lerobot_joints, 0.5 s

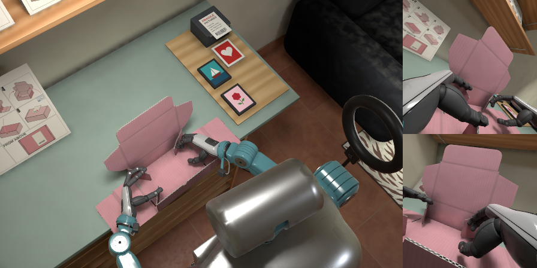R joints 0 12 -17 118 22 -44 21, 459 -77 868, 27 54 -79, 94 4 35, 43, tips 15 23 123, 20 85 126, 4 77 125. L joints -1 13 -6 102 92 -41 -2, 441 80 895, 7 -98 -17, -99 -6 -10, 74, tips 19 -5 127, 21 -90 128, 11 -99 125. Torso joints 318. Base. Camera 10 235 2191, 33 -27 -90, -60 -80 3
{"right_j1.pos": 0.4, "right_j2.pos": 12.1, "right_j3.pos": -16.8, "right_j4.pos": 118.0, "right_j5.pos": 21.9, "right_j6.pos": -44.3, "right_j7.pos": 21.1, "right_grip.pos": 44, "right_thumb_x.pos": 15.3, "right_thumb_y.pos": 23.3, "right_thumb_z.pos": 123.3, "right_index_x.pos": 20.3, "right_index_y.pos": 84.9, "right_index_z.pos": 125.8, "right_middle_x.pos": 4.4, "right_middle_y.pos": 77.0, "right_middle_z.pos": 124.9, "left_j1.pos": -1.4, "left_j2.pos": 12.8, "left_j3.pos": -6.3, "left_j4.pos": 101.7, "left_j5.pos": 92.4, "left_j6.pos": -40.7, "left_j7.pos": -2.1, "left_grip.pos": 77, "left_thumb_x.pos": 18.7, "left_thumb_y.pos": -5.0, "left_thumb_z.pos": 126.7, "left_index_x.pos": 20.8, "left_index_y.pos": -89.8, "left_index_z.pos": 128.3, "left_middle_x.pos": 10.5, "left_middle_y.pos": -98.6, "left_middle_z.pos": 125.3, "t1.pos": 318.2, "forward.pos": 0.0, "left.pos": 0.0, "turn_left.pos": 0.0}

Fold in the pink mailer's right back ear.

{"right_j1.pos": 1.1, "right_j2.pos": 11.1, "right_j3.pos": -18.3, "right_j4.pos": 116.8, "right_j5.pos": 17.9, "right_j6.pos": -42.9, "right_j7.pos": 21.8, "right_grip.pos": 55, "right_thumb_x.pos": 15.3, "right_thumb_y.pos": 13.4, "right_thumb_z.pos": 124.5, "right_index_x.pos": 21.2, "right_index_y.pos": 80.0, "right_index_z.pos": 125.0, "right_middle_x.pos": 4.3, "right_middle_y.pos": 81.5, "right_middle_z.pos": 125.8, "left_j1.pos": -1.3, "left_j2.pos": 12.9, "left_j3.pos": -6.5, "left_j4.pos": 100.7, "left_j5.pos": 92.0, "left_j6.pos": -40.8, "left_j7.pos": -1.2, "left_grip.pos": 75, "left_thumb_x.pos": 15.1, "left_thumb_y.pos": -4.5, "left_thumb_z.pos": 126.2, "left_index_x.pos": 21.3, "left_index_y.pos": -93.7, "left_index_z.pos": 126.8, "left_middle_x.pos": 4.7, "left_middle_y.pos": -95.9, "left_middle_z.pos": 125.7, "t1.pos": 317.7, "forward.pos": 0.0, "left.pos": 0.0, "turn_left.pos": 0.0}
